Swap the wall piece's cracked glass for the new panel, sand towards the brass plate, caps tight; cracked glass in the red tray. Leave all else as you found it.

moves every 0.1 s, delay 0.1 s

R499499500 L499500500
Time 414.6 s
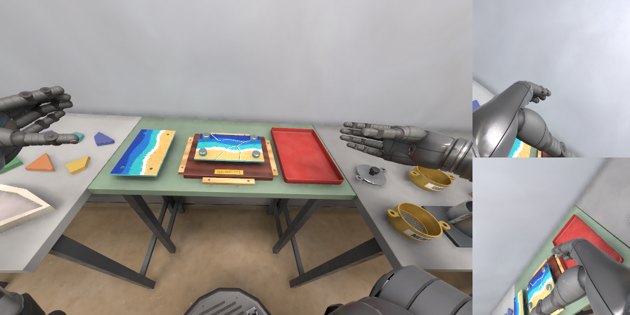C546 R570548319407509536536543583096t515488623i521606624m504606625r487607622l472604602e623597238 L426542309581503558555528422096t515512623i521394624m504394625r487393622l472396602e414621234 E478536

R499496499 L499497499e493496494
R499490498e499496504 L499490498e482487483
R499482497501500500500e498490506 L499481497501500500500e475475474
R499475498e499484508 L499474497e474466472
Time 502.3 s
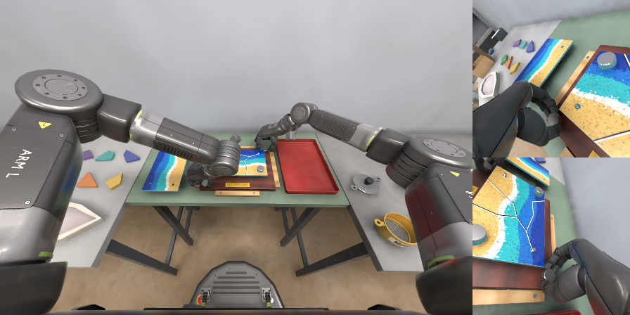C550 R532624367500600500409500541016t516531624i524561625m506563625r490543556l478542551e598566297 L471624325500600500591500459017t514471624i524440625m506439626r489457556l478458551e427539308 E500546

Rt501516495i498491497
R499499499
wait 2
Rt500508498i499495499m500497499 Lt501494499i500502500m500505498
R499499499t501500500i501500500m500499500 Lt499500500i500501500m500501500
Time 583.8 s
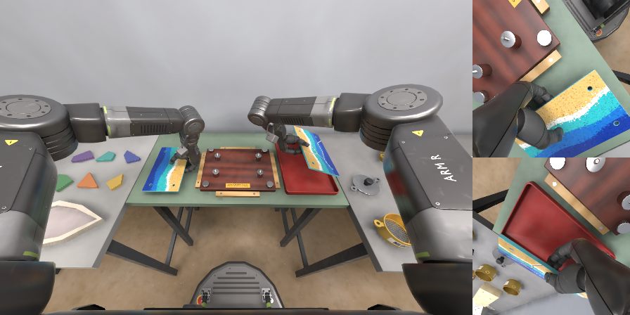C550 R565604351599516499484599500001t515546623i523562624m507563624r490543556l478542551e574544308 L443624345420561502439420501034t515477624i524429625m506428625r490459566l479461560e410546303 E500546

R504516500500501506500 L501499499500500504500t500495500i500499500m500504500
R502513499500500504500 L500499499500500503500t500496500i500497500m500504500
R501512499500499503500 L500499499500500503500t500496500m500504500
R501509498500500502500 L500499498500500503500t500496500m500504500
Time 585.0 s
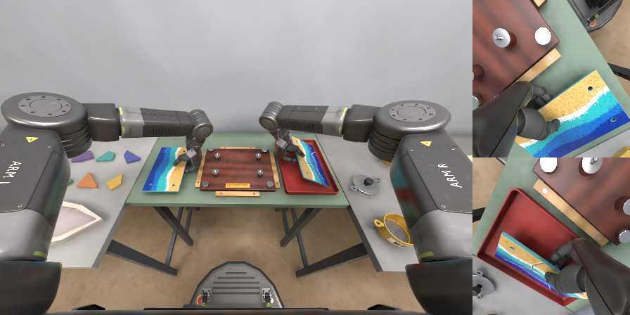C550 R566617352592538498462593501001t515547623i523563625m507563625r490543556l478542551e582551306 L443624344414550502450414501016t515462625i524428625m507434625r490459566l479461560e415546305 E500546

R499503499500500512500 L500499499t500496500
R499502499501500513500 L500499499500500501500t500498499i500502500m500502499
R500502498500500513500 L500499498500500502500t501490496i499506499m500507498r500500498l500499499
R500502498500500513500t502521489i499487496m499487495 Lt500498500i500504500m500505500r500501500l500499500
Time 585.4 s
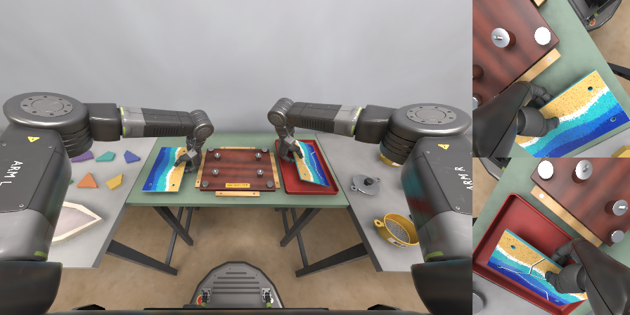C550 R565619352585553498447585501000t515548622i523563625m507563625r490543556l478542551e588551304 L443624344413549502451413501011t515458624i524429625m507435625r490459566l479461560e416547306 E500546

R500502499500500513500 L500499499t500501501i500504500m500499500
R500502499501500513500 L500499499501500501500t500506501i500503501
R500501499501500512500 L500499499501500502500i500504500
R500501499500500508500t502519490i498486495m498486493 L500497499500500508500i500504500e516497505
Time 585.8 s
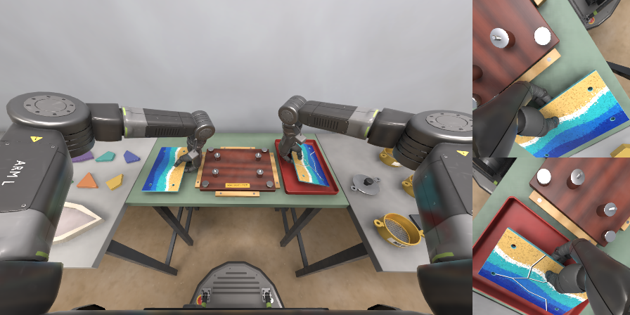C550 R565621352574567499433574502000t515549622i524564625m507564626r490543556l478542551e594552300 L443624344412547502453412501010t515459624i524434625m507435625r490460566l478460560e417547306 E500546

L500494499500500514500t500498500i500501500m500501500l501501500
L501490499500500518500t501486495i499506498m499506498r500499498l501500498
L501486499501500519500t502477490i498511496m499511495r500500497
L501479499501500519500t503475488i498513496m499513495r500500497l501500497
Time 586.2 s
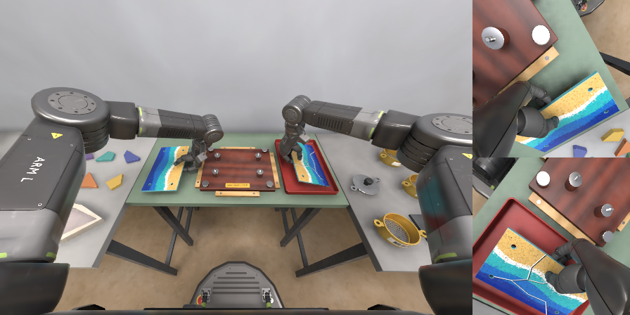C550 R565621352572570498430572502000t515548622i524564625m506563626r490543556l478542551e596553299 L442621344405530502470405501003t516454622i523436625m506436625r490460565l479461559e424546308 E500546

L501473500501500518500t503481490i499512496r500500497l500500497
L501467499500500513500r500500497
L500465499500500508500m500510496r500500497l500500498
L500465499500500505500t502479489i498511497r500500497l500499498e505481498
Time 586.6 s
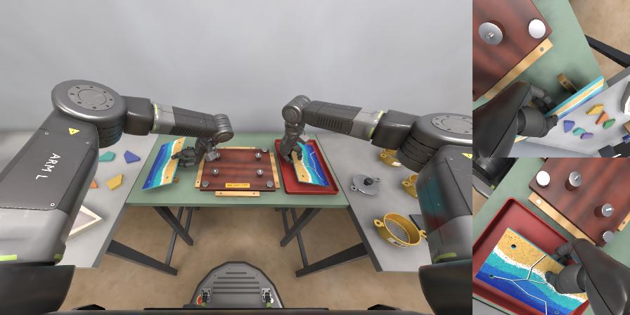C550 R565621352572569498431572502000t515548622i524564625m505563626r490543556l478542551e596553299 L443610344401510502490400500002t516454622i524437624m506437624r490460561l479460555e433543310 E500546

L500468499500500504500i498510497l501499498
L500479499500500503500r500499497l500499498
hold
L499497499l500499498
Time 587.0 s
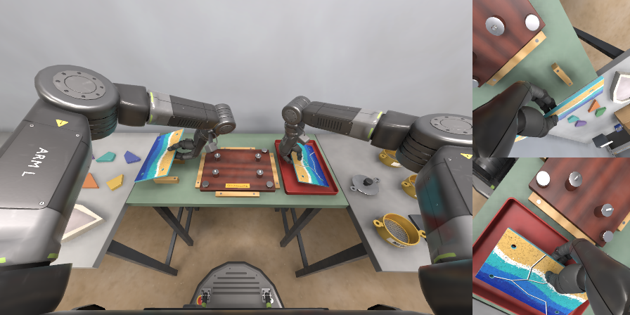C550 R565622352572570498431572502000t515548622i524564625m505563626r490543556l478542551e596553300 L443600345400506502494400500002t516454622i523437625m506437624r491460558l479459553e433537309 E500546

hold
Lr499499499
Rt502519491
hold
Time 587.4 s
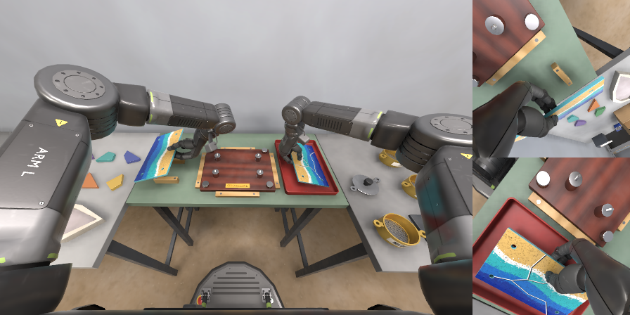C550 R565622352572569498431572502000t515548622i524564625m505563626r490543556l478542551e596553299 L443600345400506502494400500002t516454622i523437625m506437624r490459557l479458551e433537309 E500546

L499498499500500501500r500498499l500500499
hold
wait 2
R499498499500500500500
hold
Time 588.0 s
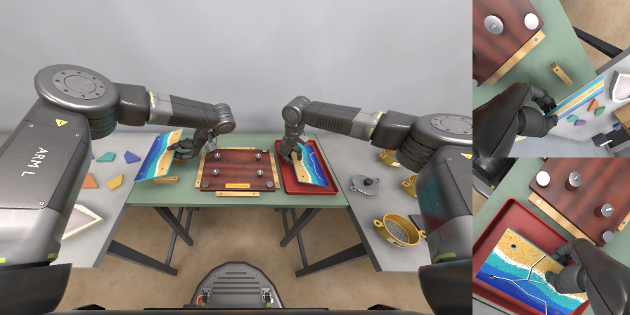C550 R565622352572569498431572502000t515548622i524564625m505563625r490543556l478542551e596553299 L442600345400505502495400500002t516454622i523437625m506437624r490457556l478458551e434537309 E500546

hold
hold
R500500499500500502500t501511495i498491497m500491496
R500501499500500503500t500502499i500498499m500498499
Rt500499500i500501500m500501500
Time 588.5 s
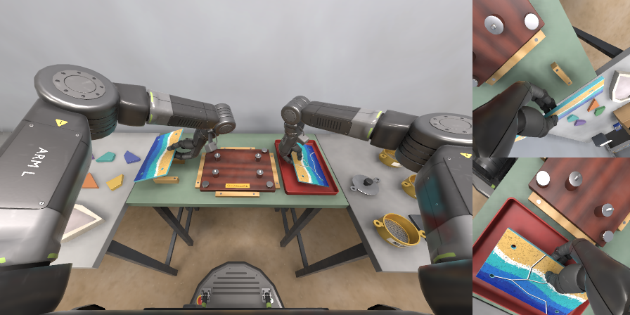C550 R565622352572569498431572502001t515548622i524564625m506563626r490543556l478542551e596553300 L443600345400505502495400500002t516454622i523437625m506437624r490457556l478458551e433537309 E500546

Rt500499500i500501500m500502500
Rt500498500i500501500m500502500
Rt500497500i500501500m500502500
R500498498t500486501i500506500m500507499r500498502l500499502
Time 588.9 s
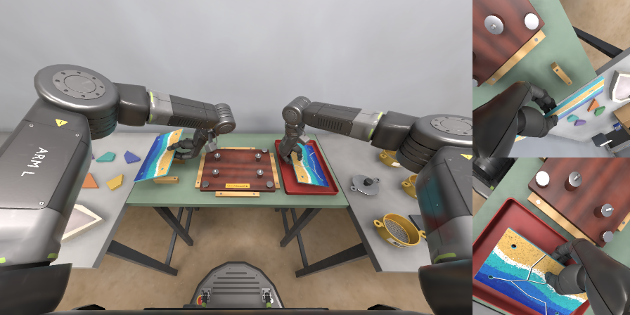C550 R565622352571570498430571502006t515546622i524568625m506566626r490543556l478542551e596554299 L443600345400505502495400500002t516454622i523437625m506437624r490457556l478458551e433537309 E500546

Rt500475501i500512499m500511499r500499503l500499503
Rt500479501i499512499m500508499r500498507l501498506
R499498499500500501500t500487501i499509499m500503500r500499506l500499504 L500498498
R499499499501500505500m501499500r500499503 L504498497501504501500
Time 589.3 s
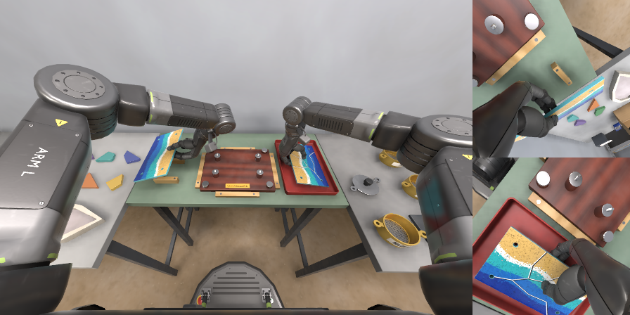C550 R565623352571570498430571502037t515526623i524580625m506576625r490541559l478541554e597554299 L442600344400505502495400500002t516454622i523437625m506437624r490457556l478458551e433537308 E500546

R499500499501500510500i499501500r500500502l500500502 L509498496501509501500
R498501499500500513500i500498500m501497499r500500502 L514499494501515502500
R498501499500499513500m500497499 L518499493501520502500t502478488m499509497
R497501499500499512500i500496500m500497499r500500502l500500502 L523499492502525502500
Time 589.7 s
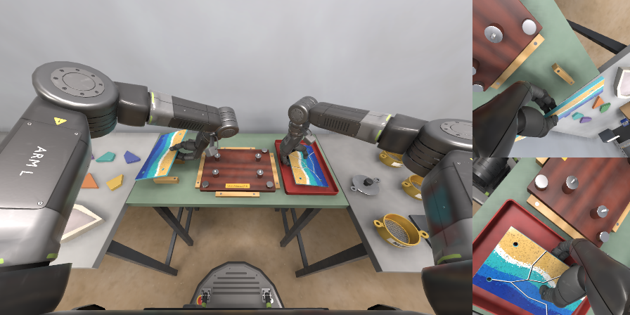C550 R564623352563578498422563502044t515522624i523584625m507577626r490540563l478540557e600555297 L446600344401504513496400500002t516454622i523437625m506437624r490457556l478458551e434536308 E500546

R497500499501500512500i500497501m500497499r500500502 L526499491502529502500
R495500499500500512500i500497501 L528499490502531503500e513488498
R495500499500500512500i500497501l501499501 L528500490502532503500e512489498
R493500499500500514500m499498500 L531499490502532503500e513490498
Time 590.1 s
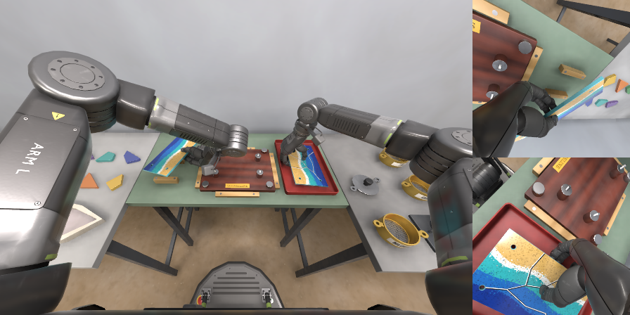C550 R563625352550587499413550502040t515522624i523580625m507575625r490540566l478540559e604558294 L456600342413501549498400499002t515454622i523437625m506437624r490457556l478458551e437532308 E500546

R493497499501500515500m499499500 L534500490502533503500e509498500
R494483499501500512500 L539500490502533503500e511503501
R496467500500500507500i501500500 L543500490502532502500e510505502
R496456501500501504500i501499500 L545500490503531502500e511510503
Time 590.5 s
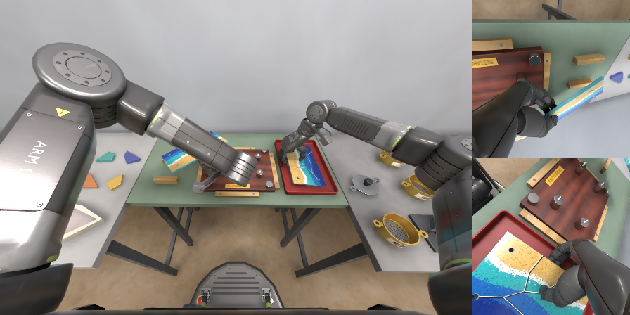C550 R560624352533594500406533502040t515522624i523578626m506574625r490540566l479539560e607560291 L471600340443497582501400496002t515454622i523437625m506437624r490457556l478458551e441530308 E500546

R493453504500502505500i500498500 L547500490503531502500e511509503
R485463512501505512500i500497499 L544500491502528502500e506515504
R477473523502508521500i500496499m500499500 L539499493502525502500e499517505
R474483527502509525500i500496500 L529500495502519502500e496519504
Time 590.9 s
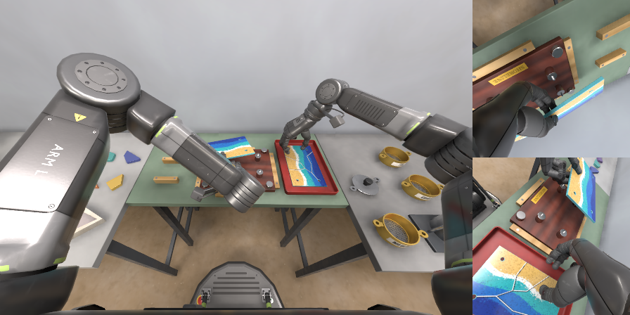C549 R557607355524597499403524505038t515522624i524576626m506574625r490540566l479539560e608555291 L491601338481494598501400494002t515454622i523437625m506437624r490457556l478458551e445534309 E500546

R474487527502509524500 L522499497502515501500
R479490521503507519500e493512505 L512499498
R484491515503505515500e494507504 L504497498501504500500
R491495508502503509500
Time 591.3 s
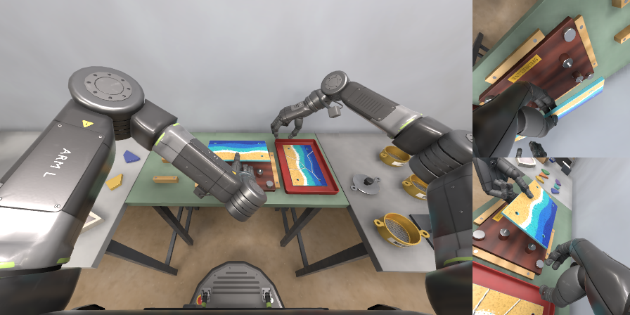C550 R546602365493600501402493516036t515522624i524573626m506573625r490540566l479539560e604559293 L501601336502492600501400492002t515454622i523437625m506437624r490457556l478458551e445538309 E500546

R495498502
hold
hold
hold
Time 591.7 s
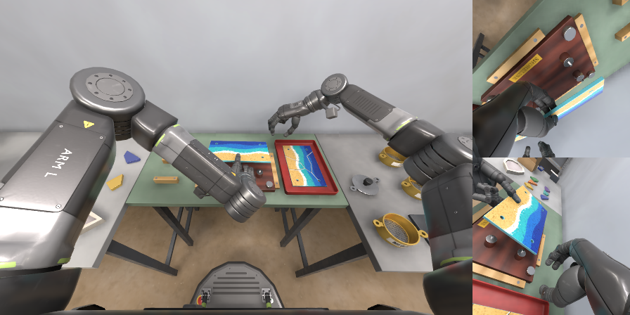C550 R544601368485599503403485519036t515522624i524572626m506573625r490540566l479539560e604561294 L502601336503492600501400492002t515454622i523437625m506437624r490457556l478458551e445539310 E500546

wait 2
R498498498
L498497499
L498498499501500499500
L499498499
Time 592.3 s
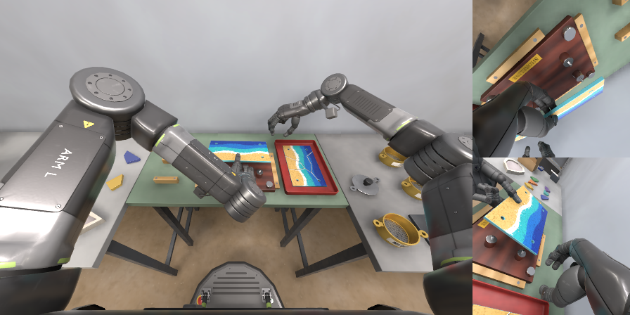C550 R543601367485599503403485519036t515522624i524572626m506573625r490540566l479539560e604561294 L501601336503492600501400492002t515454622i523437625m506437624r490457556l478458551e444538310 E500546

hold
hold
L499506499501499500500e497515503
L499514498e494527505
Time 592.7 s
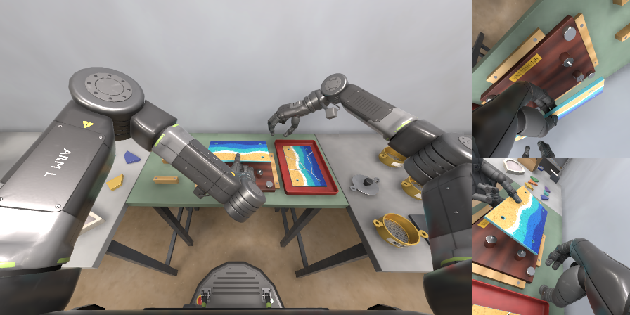C550 R543601367485599503403485519036t515522624i524572626m506573625r490540566l479539560e604561294 L501601336503492600500400492002t515454622i523437625m506437624r490457556l478458551e444538310 E500546

L498519498500499500500
L499516499
L499513499e500514501
L499509498e497514501
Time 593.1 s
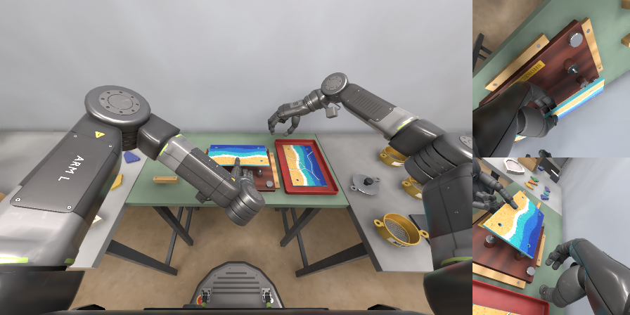C550 R543601367485599503403485519036t515522624i524572626m506573625r490540566l479539560e604561294 L501607336501492600500400492002t515454622i523437625m506437624r490457556l478458551e444547311 E500546

hold
L499501499
hold
hold
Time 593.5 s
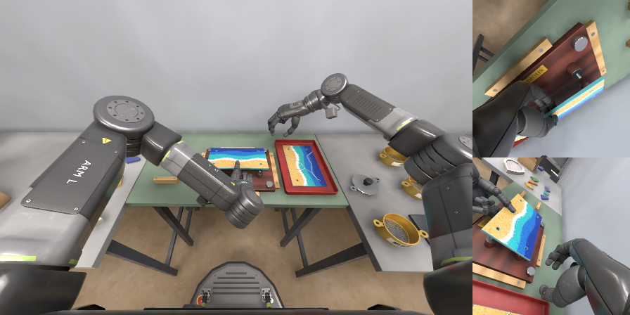C550 R543601367485599503403485519036t515522624i524572626m506573625r490540566l479539560e604561294 L501610336502492600500400492002t515454622i523437625m506437624r490457556l478458551e443551311 E500546

hold
L499499499
L499500499
L499501499
L499502499
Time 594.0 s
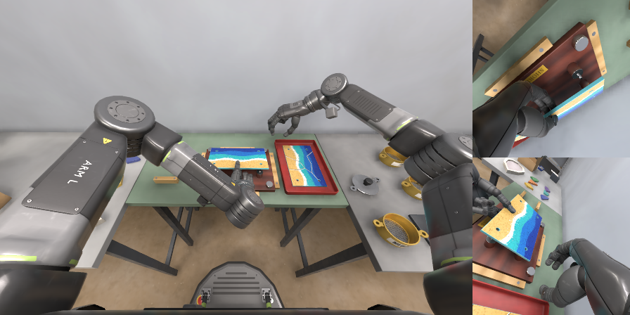C550 R543601367485599503403485519036t515522624i524572626m506573625r490540566l479539560e604561294 L501611336502492600500400492002t515454622i523437625m506437624r490457556l478458551e443551311 E500546

L499502499e498507500
L499502499e496510500
L499502499e495512500
L499503499e496512500
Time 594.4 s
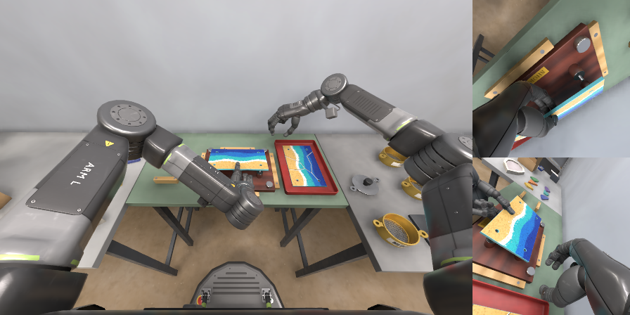C550 R543601367485599503403485519036t515522624i524572626m506573625r490540566l479539560e604561294 L501613336501492600500400492002t515454622i523437625m506437624r490457556l478458551e443554311 E500546

hold
L499500499
hold
hold
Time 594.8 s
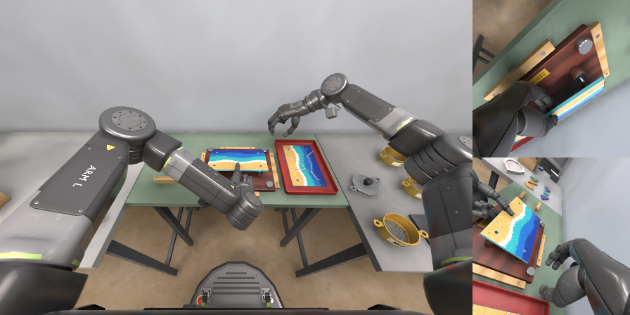C550 R543601367485599503403485519036t515522624i524572626m506573625r490540566l479539560e604561294 L501613336502492600500400492002t515454622i523437625m506437624r490457556l478458551e442557311 E500546

hold
L499499498492500500500t502477488m500508498
L498499498483500500500
L498499498478501500500
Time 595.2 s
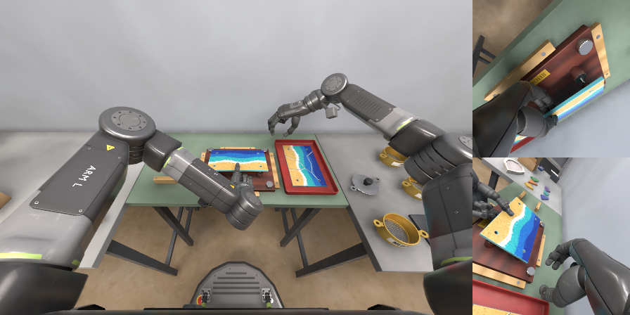C550 R543601367485599503403485519036t515522624i524572626m506573625r490540566l479539560e604561294 L501614336501496600500400496002t515454622i523437625m506437624r490457556l478458551e441557311 E500546

L498500497478501500500
L498501497481501500500t502480488m500510496
L499501497484500500500
L499502496487500500500
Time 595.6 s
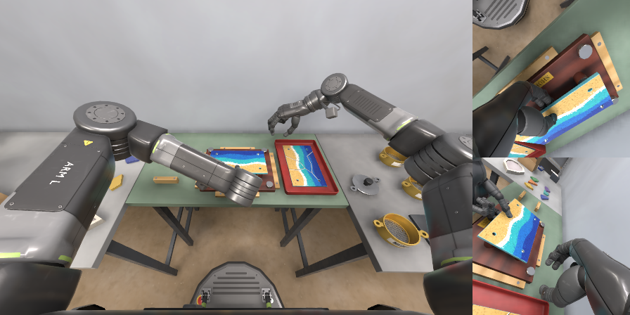C550 R543601367485599503403485519036t515522624i524572626m506573625r490540566l479539560e604561294 L501616335502524597501403524000t515451621i523436625m506436625r490457556l478458551e434553310 E500546

L499502496489500500500t502482490i499513496m499511495
L499501496491500500500
L499501496492500500500
L499502496493500500500
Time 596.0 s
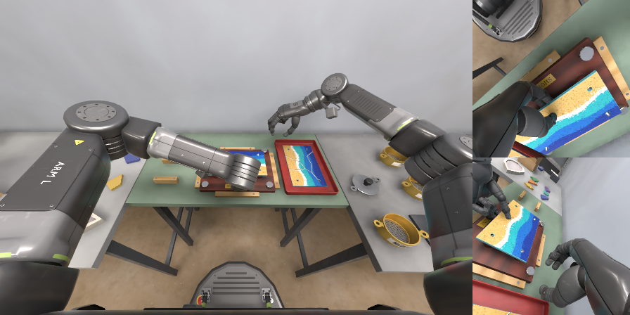C550 R543601367485599503403485519036t515522624i524572626m506573625r490540566l479539560e604561293 L501617335502539592501408539000t515451621i524436625m506436625r490457556l478458551e431553310 E500546

L499503496494500500500
L499502495496500501500
hold
hold
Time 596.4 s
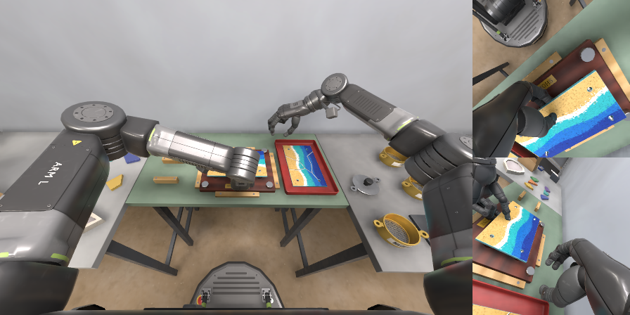C550 R543601367485599503403485519036t515522624i524572626m506573625r490540566l479539560e604561293 L501618335502545589501411545000t515451621i524436625m506436625r490457556l478458551e431553310 E500546

L499498498501500500500
Lt502483491i498513495
hold
hold
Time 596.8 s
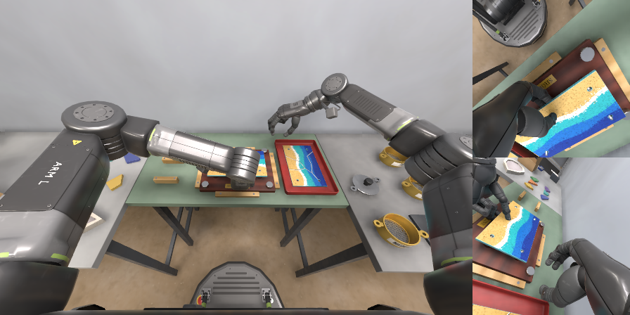C550 R543601367485599503403485519036t515522624i524572626m506573625r490540566l479539560e604561294 L501618336502545589501411545000t515451621i524436625m506436625r490457556l478458551e431553310 E500546

hold
L499498499501500500500
hold
Lt502484492m499512494
hold
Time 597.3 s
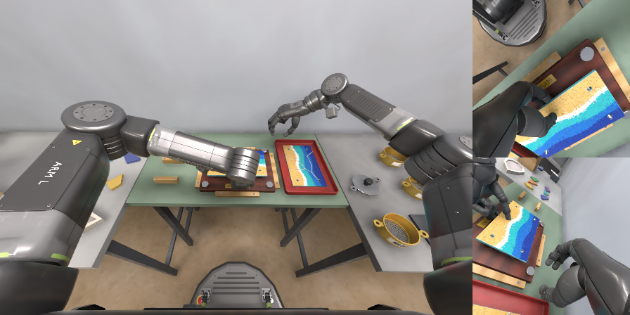C550 R543601367485599503403485519036t515522624i524572626m506573625r490540566l479539560e604561294 L501618336502544590501410544000t515450620i524436625m506436625r490457556l478458551e431553310 E500546

hold
L499498499501500500500
hold
hold
hold
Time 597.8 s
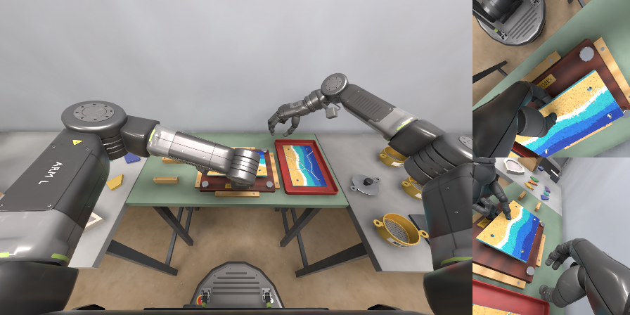C550 R543601367485599503403485519036t515522624i524572626m506573625r490540566l479539560e604561294 L501618336502543590501410543000t515451621i524436625m505436625r490457556l478458551e431553310 E500546

Rt500498500i500501500m500501500 L499499499t502486493
Rt500496500i500503500m500503500 L499501497497500500500t501493497i499506498m500506498
L499503495495500500500t500501500i500499500m500500501
Lm500499500
L499500496498500500500t500501500i500499500m500498499
L499498498498500500500t500501500i500499500m500498499
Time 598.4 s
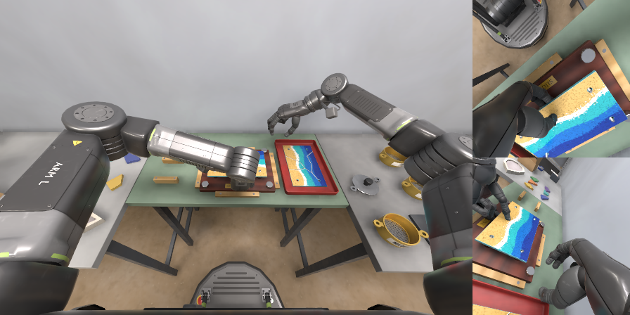C550 R543601367485599503403485519042t515518624i524575626m506576625r490540566l479539560e604561294 L501619335502547588501412547004t515453621i524434625m506434626r490457556l478458551e431553310 E500546

L499498500496500500500t500502500i500497500m500497500
L500498502494500500500t500519502i500491500m500491500r500501502l500501501
L500498502494500500500t500523503i500486500m500488500r500502506l500502505
L500499502494499500500t500521503i500490500m501492500r500501505l500502504
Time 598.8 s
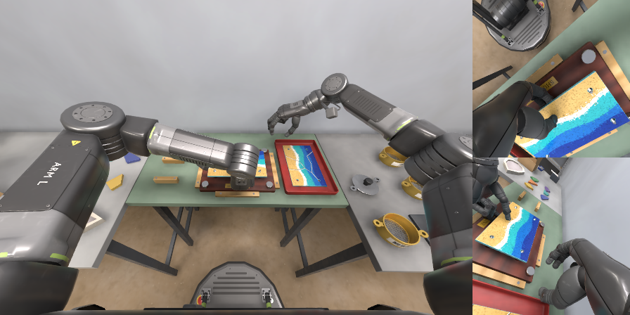C550 R543601367485599503403485519042t515518624i524575626m506576625r490540566l479539560e604561294 L501619335502551586501414551012t515457622i524430625m506430626r490457556l478459551e430553310 E500546

L499499502494499500500t500512501i500497500m501497500r500501503l501501506
L500499502494500500500t500506500i500504500r500502504
L499499501494500500500i500505500l501500504
L499499499489500500500t500502500i500505500m500498500l500500502
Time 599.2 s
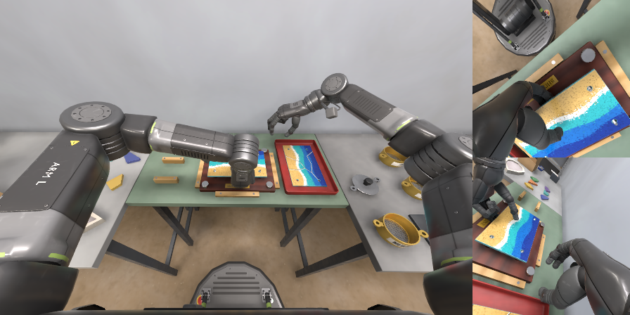C550 R543601367485599503403485519042t515518624i524575626m506576625r490540566l479539560e604561294 L501619336501558582501418558040t515478624i524421626m506424625r490459562l479461557e430553310 E500546

L499500497484500500500r500500502l500500502
L499500494483500500500m500499500l500500501
L499499490486500500500m500502500r500499501
L499497487490500500500m500504500r500499501
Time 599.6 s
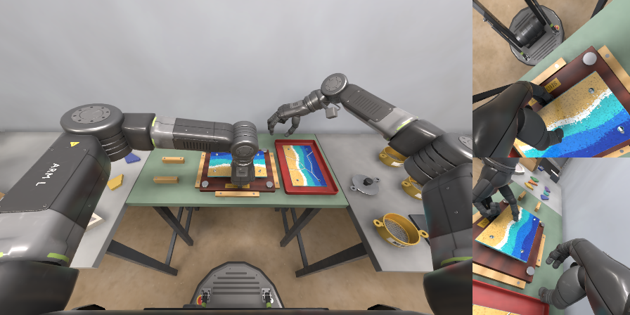C550 R543601367485599503403485519042t515518624i524575626m506576625r490540566l479539560e604561294 L501620335501572570501430572041t515480624i524426626m506423625r490461565l479461560e430554310 E500546

L499493487493500500500m500503500
L499481491494500500500
L497470495493498500500
L489474497491490497500
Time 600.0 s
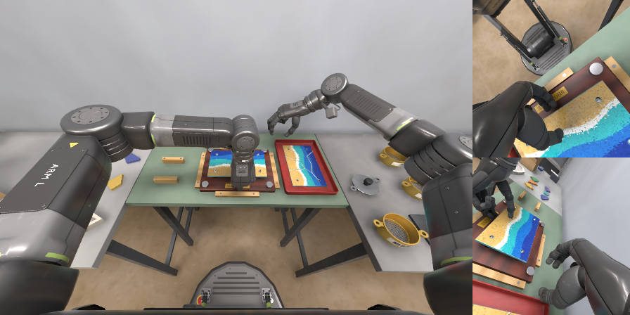C550 R543601367485599503403485519042t515518624i524575626m506576625r490540566l479539560e604561294 L501618331501579561501439579039t515480624i524426626m506426625r490460566l479461560e430554310 E500546

L480487497489480494500e476499495
R498499499 L472497496486473491500e467506492
L468499496485469490500
L468500495485468490500
